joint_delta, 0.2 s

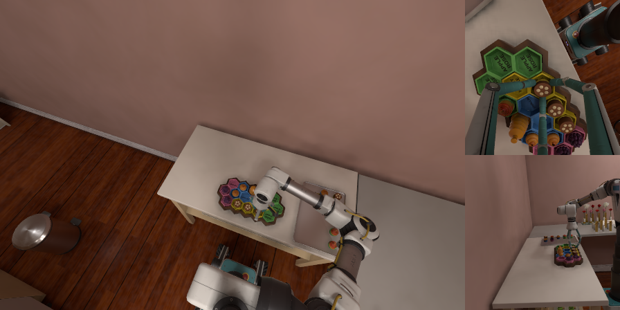R joints 67 28 -81 110 -111 95 140, 380 -1 48, -1 0 -100, -50 87 0, 33, tips 0 -23 199, 20 12 199, -20 12 199. Torso joints 377. Base. Camera 61 18 1087, 48 18 -86, 35 -94 0

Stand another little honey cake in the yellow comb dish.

R501500501501501501501503t500498500i502501500m499501500 B500500500
